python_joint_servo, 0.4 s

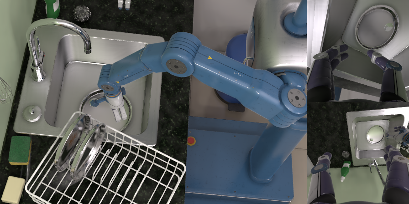R joints 151 -4 86 4 -65 -89, 580 -200 533, 0 0 -100, 1 100 0, 126, tips 0 -75 146, 12 74 147, -12 74 147. L joints 106 -18 70 13 -41 124, 576 76 189, -11 -4 -99, 46 -89 -2, 46, tips 0 32 145, 12 -31 146, -12 -31 147. Torso joints 814. Camera 518 914 1842, -4 -47 -88, -99 -8 8
right.servo_j([2.638, -0.068, 1.495, 0.062, -1.126, -1.551])
right.gripper.move(0.126)
right.move_thumb(0.000, -0.075, 0.146)
right.move_index(0.012, 0.074, 0.147)
right.move_middle(-0.012, 0.074, 0.147)
left.servo_j([1.854, -0.309, 1.219, 0.228, -0.710, 2.159])
left.gripper.move(0.046)
left.move_thumb(0.000, 0.032, 0.145)
left.move_index(0.012, -0.031, 0.146)
left.move_middle(-0.012, -0.031, 0.147)
torso.move(0.814)

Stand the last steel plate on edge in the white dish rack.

right.servo_j([2.637, -0.068, 1.493, 0.063, -1.128, -1.550])
left.servo_j([1.637, -0.336, 1.167, 0.040, -0.470, 2.680])
left.gripper.move(0.045)
left.move_index(0.012, -0.032, 0.146)
left.move_middle(-0.012, -0.030, 0.147)
